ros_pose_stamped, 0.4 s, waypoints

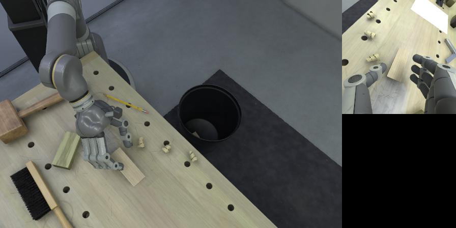R 104 -689 917, 28 -59 -76, -68 -68 28, 65, tips 0 -45 176, 30 43 178, 0 43 178, -30 44 178. Camera 118 -961 1664, 21 41 -89, 94 -32 7
pose: {position: {x: 0.1039, y: -0.6888, z: 0.9167}, orientation: {x: 0.882, y: -0.315, z: 0.248, w: 0.247}}
gripper: {position: 0.0649}
thumb: {thumb_x: 0.0000, thumb_y: -0.0449, thumb_z: 0.1759}
index: {index_x: 0.0303, index_y: 0.0434, index_z: 0.1777}
middle: {middle_x: 0.0000, middle_y: 0.0433, middle_z: 0.1777}
ring: {ring_x: -0.0303, ring_y: 0.0436, ring_z: 0.1777}

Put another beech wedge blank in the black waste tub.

pose: {position: {x: 0.1063, y: -0.6909, z: 0.8901}, orientation: {x: 0.883, y: -0.314, z: 0.246, w: 0.248}}
gripper: {position: 0.0520}
thumb: {thumb_x: 0.0000, thumb_y: -0.0374, thumb_z: 0.1753}
index: {index_x: 0.0303, index_y: 0.0368, index_z: 0.1778}
middle: {middle_x: 0.0000, middle_y: 0.0368, middle_z: 0.1778}
ring: {ring_x: -0.0303, ring_y: 0.0371, ring_z: 0.1779}
